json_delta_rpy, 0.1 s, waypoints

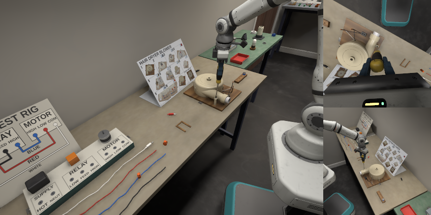R 425 -280 234, 0 -1 -100, -12 99 -1, 32. Base. Camera 395 580 701, 31 -70 -64, -94 -33 -8

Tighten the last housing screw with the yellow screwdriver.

{"arm": {"position": {"x": 0.2, "y": 0.0, "z": -2.1}, "rotation": {"roll": 0.0, "pitch": -0.1, "yaw": -44.3}, "grip": 0.20}, "base": {"forward": -0.2, "left": 0.0, "turn_left": -0.1}}
